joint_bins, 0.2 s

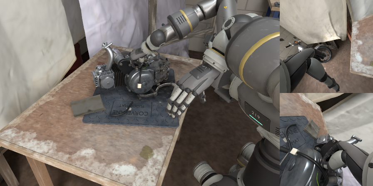R joints 77 137 -74 126 61 -34 38, 370 -609 194, -14 -33 -93, 92 -39 0, 3, tips 12 28 105, 13 49 105, 5 38 52, -8 37 47, -18 36 43. L joints 155 16 -75 122 96 -103 107, 469 -50 392, 0 0 -100, -100 0 0, 81, tips 13 10 103, 18 -89 104, 3 -90 105, -11 -90 102, -24 -88 86. Torso joints 139. Camera 749 296 739, -32 -74 -59, -92 40 0

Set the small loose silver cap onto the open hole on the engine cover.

128 129 127 128 128 131 125 11 127 125 128 128 130 128 128 128 128 128 128 128 128 128 128 128 128 128 128 128 128 128 255 128 128 128 128 128 128 128 128 128 128 128 128 128 128 128 128
